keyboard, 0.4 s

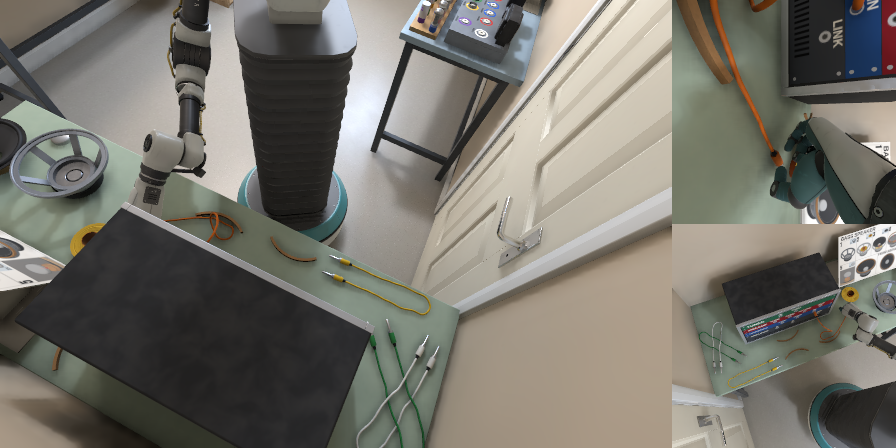R -419 817 393, -62 77 -15, 25 0 -97, 13, tips 17 27 107, 18 67 108, 7 44 74, -10 40 66, -21 39 60. Base. Camera 1632, 11 88 46, 99 -12 0

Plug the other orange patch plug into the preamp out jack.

> f12
